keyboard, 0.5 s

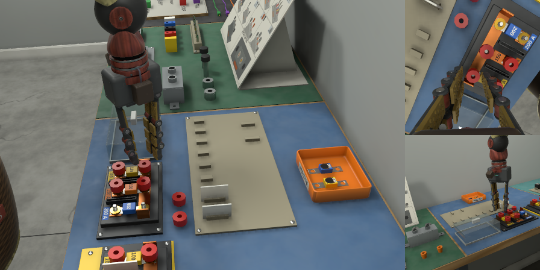R -136 505 676, 1 100 0, -83 1 -56, 31. Camera 583, -2 57 82, 100 4 0

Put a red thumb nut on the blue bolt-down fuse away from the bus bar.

> d31 s31 k1 q44
